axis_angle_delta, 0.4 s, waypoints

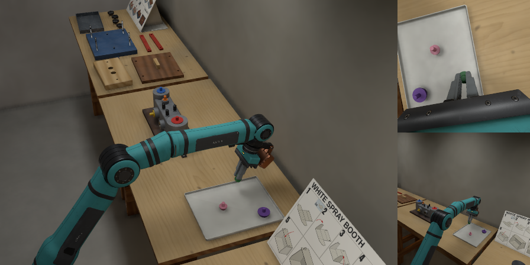R 891 -20 902, -36 3 -93, 8 100 0, 11. Camera 108 -1276 2167, 35 73 -58, 90 -44 0

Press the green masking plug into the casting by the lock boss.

position: -10.7 14.3 2.7; rotation: -0.09 -1.00 -0.02 28.5; gripper: 0.0
